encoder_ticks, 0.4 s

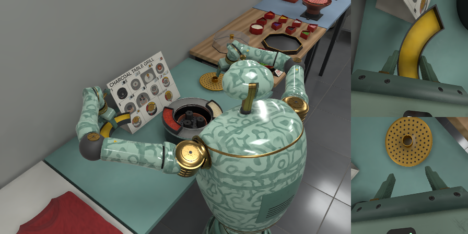R joints 105 52 -90 88 -132 91 21, 645 -338 144, 39 -7 -92, -18 -98 0, 71. L joints 122 62 -112 88 -94 86 -64, 569 360 148, 15 -27 -95, -87 -49 0, 49. Torso joints 236. Base. Camera -487 624 1130, 64 -37 -67, -50 -87 0
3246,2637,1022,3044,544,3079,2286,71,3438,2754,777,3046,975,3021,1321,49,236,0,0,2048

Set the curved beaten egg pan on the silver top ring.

3245,2638,1023,3044,544,3078,2286,71,3453,2640,814,3072,1003,3049,1324,39,236,0,0,2048
